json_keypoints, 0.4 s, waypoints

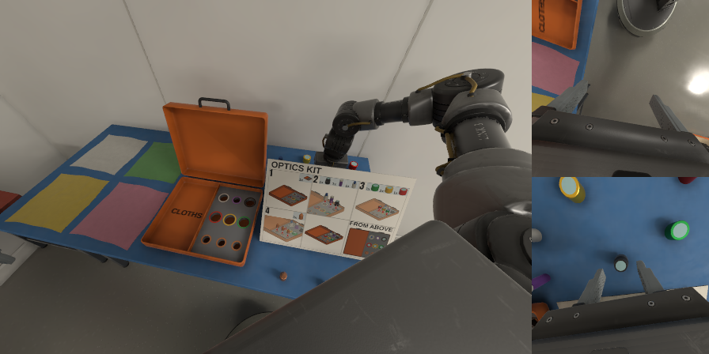R 499 -480 82, 14 -9 -99, -54 -84 0, 56. L 361 340 345, 0 -1 -100, -87 50 0, 110. Base. Head -26 49. Camera 121 -34 682, 59 -29 -75, -43 -90 0
{"right": {"points": [482.4, -469.0, 200.3, 519.8, -448.3, 81.9, 478.7, -512.3, 82.1]}, "left": {"points": [360.8, 340.6, 465.2, 304.6, 372.5, 345.0, 417.2, 307.5, 345.5]}, "base": [0.0, 0.0, 0.000], "head": [-0.450, 0.851]}

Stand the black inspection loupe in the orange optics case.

{"right": {"points": [481.3, -469.3, 145.9, 519.6, -448.0, 27.9, 478.9, -512.2, 27.6]}, "left": {"points": [360.9, 340.3, 465.2, 304.7, 372.3, 345.1, 417.2, 307.2, 345.4]}}
